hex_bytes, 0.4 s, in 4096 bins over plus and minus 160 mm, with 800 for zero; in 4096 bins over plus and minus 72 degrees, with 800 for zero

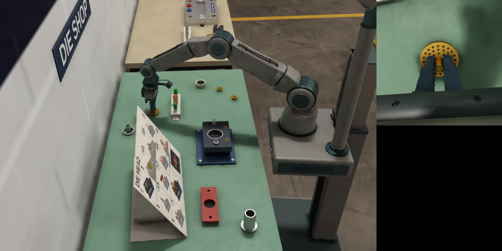R -199 1134 1583, 0 100 1, -7 1 -100, 11. Base. Camera 1155, -2 62 79, 100 3 0

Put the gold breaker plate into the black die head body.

80B80B7AC8007FF806FFD800800800
